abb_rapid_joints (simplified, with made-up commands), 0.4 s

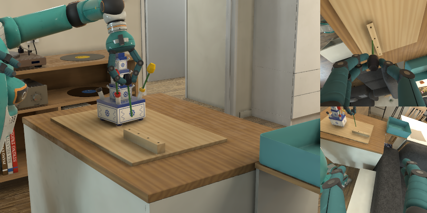R joints -31 48 118 135 -43 98 -113, 155 -405 334, 69 31 -66, 57 -79 22, 126, tips 0 -75 146, 12 74 147, -12 74 147. L joints 114 52 -67 101 -81 77 77, 497 -4 214, 13 -32 -94, 99 3 12, 18, tips 0 18 145, 12 -19 147, -12 -15 146. Torso joints 420. Base. Camera 292 -1537 537, 19 95 -26, 98 -20 -2
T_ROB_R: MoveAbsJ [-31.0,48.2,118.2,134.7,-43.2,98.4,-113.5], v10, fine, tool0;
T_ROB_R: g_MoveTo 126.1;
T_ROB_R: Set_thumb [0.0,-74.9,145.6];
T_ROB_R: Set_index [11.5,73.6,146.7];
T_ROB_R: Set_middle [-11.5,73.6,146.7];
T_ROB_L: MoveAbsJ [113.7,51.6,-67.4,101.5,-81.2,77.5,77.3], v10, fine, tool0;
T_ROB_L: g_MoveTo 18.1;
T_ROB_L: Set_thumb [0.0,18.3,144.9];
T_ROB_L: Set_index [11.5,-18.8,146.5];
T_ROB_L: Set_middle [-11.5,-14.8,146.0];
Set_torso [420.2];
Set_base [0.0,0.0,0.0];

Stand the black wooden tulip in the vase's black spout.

T_ROB_R: MoveAbsJ [-31.1,48.3,118.6,134.5,-43.0,98.4,-113.4], v10, fine, tool0;
T_ROB_L: MoveAbsJ [112.3,65.9,-63.3,116.4,-75.3,79.5,61.6], v300, fine, tool0;
T_ROB_L: g_MoveTo 2.9;
T_ROB_L: Set_thumb [0.0,6.9,140.9];
T_ROB_L: Set_index [11.5,-8.4,142.6];
T_ROB_L: Set_middle [-11.5,-7.5,143.5];
Set_torso [418.8];
Set_base [-0.1,0.0,0.0];
